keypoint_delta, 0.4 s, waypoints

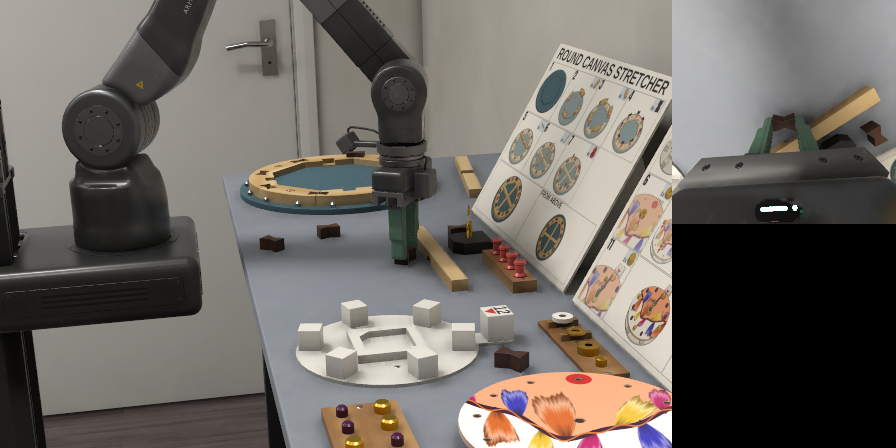R 76 465 1515, 0 100 0, 44 0 90, 31. Base. Camera 488, -1 27 96, 100 5 0

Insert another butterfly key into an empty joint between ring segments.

R496441507514501528488501472 B500500500
